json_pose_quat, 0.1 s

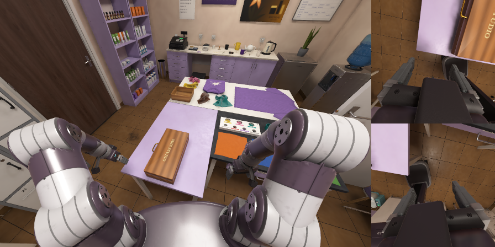R 261 -285 1048, 0 0 -100, 3 -100 0, 94. L 401 357 1025, 22 -9 -97, -33 -94 1, 91. Base. Camera 23 -5 1673, 70 -4 -71, -6 -100 0
{"right": {"position": [0.261, -0.285, 1.048], "rotation": [0.002, 1.000, 0.014, -0.003], "gripper": 0.094}, "left": {"position": [0.401, 0.357, 1.025], "rotation": [0.026, 0.978, -0.168, 0.119], "gripper": 0.091}, "base": [0.000, 0.000, 0.000]}

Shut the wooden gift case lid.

{"right": {"rotation": [0.002, 1.000, 0.014, -0.002]}, "left": {"position": [0.373, 0.368, 1.034], "rotation": [0.016, 0.989, -0.121, 0.084], "gripper": 0.094}}
